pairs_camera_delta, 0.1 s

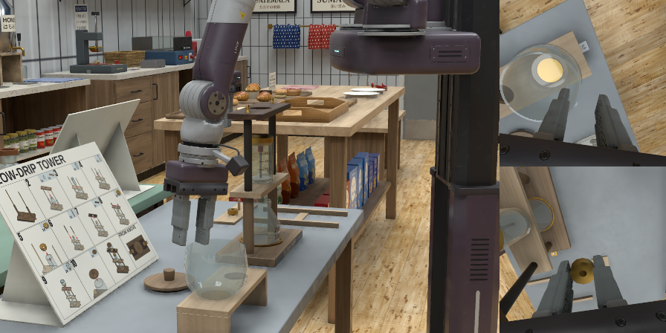R -73 -108 1910, -1 98 19, -94 -7 32, 29. L -96 115 1300, -10 99 10, -79 -2 -62, 34. Base. Camera 527, -1 -98 -18

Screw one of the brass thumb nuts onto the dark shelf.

R: position x=+6 y=-34 z=-45 rotation rx=-0.5 ry=-3.3 rz=-1.1 grip=-8 | L: position x=+0 y=+0 z=+0 | base forward=+0 left=+0 turn_left=+0.0
